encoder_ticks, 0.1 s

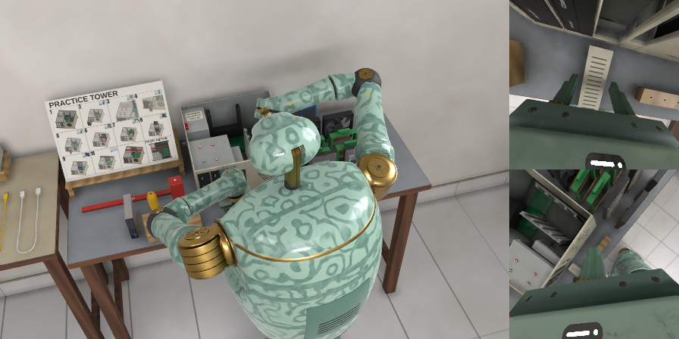R joints 114 35 -103 116 -134 118 94, 451 -185 1068, 21 -30 -93, -82 -58 0, 0. L joints 66 11 -90 84 71 -87 90, 484 -11 812, 28 -9 -96, -25 -97 1, 58. Torso joints 346. Base. Camera -684 432 2238, 65 -29 -70, -46 -88 -6
3345,2447,874,3371,526,3391,3119,0,2799,2175,1025,3008,2855,1058,3070,58,346,0,0,2048

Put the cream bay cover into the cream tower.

3344,2447,874,3371,526,3391,3119,0,2816,2160,1039,2976,2959,1012,3046,58,346,0,0,2048
